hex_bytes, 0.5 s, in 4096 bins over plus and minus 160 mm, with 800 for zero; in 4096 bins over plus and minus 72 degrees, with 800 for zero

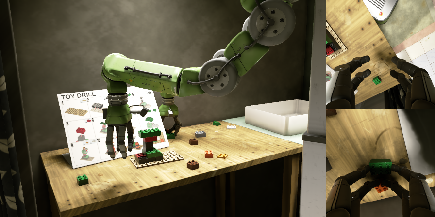R 12 403 1392, -2 99 13, -99 0 -14, 42, tips 18 -28 146, 18 29 146, -18 11 141, -18 -10 141. L -142 306 877, 0 100 0, -14 0 -99, 48, tips 18 32 146, 18 -32 147, -18 -31 147, -18 31 146. Base. Camera 427, -1 20 98, 100 4 0

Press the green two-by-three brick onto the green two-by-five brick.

83574560C7FD8007EBCB47FF8587D28007957C18007C67E28008457F38008008008008008009E3800800800800800800800800800800800800800800800
